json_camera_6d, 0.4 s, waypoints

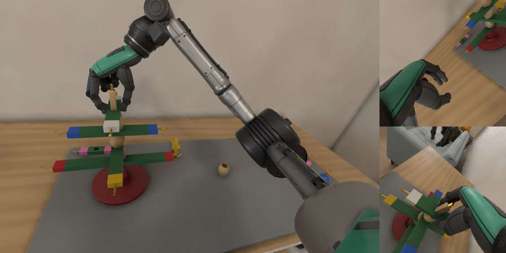R -177 -47 413, -12 85 52, -94 6 -33, 23, tips 15 28 124, 24 66 125, 6 66 124, -10 43 56, -22 42 51. L -424 58 205, -14 84 53, 4 54 -84, 26, tips 15 -27 124, 24 -67 125, 6 -68 125, -10 -40 66, -22 -39 60. Base. Head -34 21. Camera 459, 13 -84 -53
{"right": {"position": [-0.177, -0.047, 0.413], "rotation": [0.307, 0.530, -0.790, -0.944, 0.061, -0.326], "gripper": 0.023, "thumb": [0.015, 0.028, 0.124], "index": [0.024, 0.066, 0.125], "middle": [0.006, 0.066, 0.124], "ring": [-0.010, 0.043, 0.056], "little": [-0.022, 0.042, 0.051]}, "left": {"position": [-0.424, 0.058, 0.205], "rotation": [0.990, 0.095, 0.102, 0.035, 0.538, -0.842], "gripper": 0.026, "thumb": [0.015, -0.027, 0.124], "index": [0.024, -0.067, 0.125], "middle": [0.006, -0.068, 0.125], "ring": [-0.010, -0.040, 0.066], "little": [-0.022, -0.039, 0.060]}, "base": [0.000, 0.000, 0.000], "head": [-0.599, 0.360]}

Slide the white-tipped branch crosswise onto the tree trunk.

{"right": {"position": [-0.177, -0.046, 0.414], "rotation": [0.307, 0.530, -0.791, -0.943, 0.060, -0.326], "gripper": 0.026, "thumb": [0.015, 0.026, 0.124], "index": [0.024, 0.068, 0.125], "middle": [0.006, 0.067, 0.124], "ring": [-0.010, 0.042, 0.056], "little": [-0.021, 0.042, 0.051]}, "left": {"position": [-0.423, 0.058, 0.205], "rotation": [0.990, 0.096, 0.102, 0.035, 0.538, -0.842], "gripper": 0.026, "thumb": [0.016, -0.026, 0.125], "index": [0.024, -0.067, 0.126], "middle": [0.006, -0.068, 0.125], "ring": [-0.010, -0.040, 0.065], "little": [-0.021, -0.039, 0.060]}, "base": [0.000, 0.000, 0.000], "head": [-0.600, 0.361]}
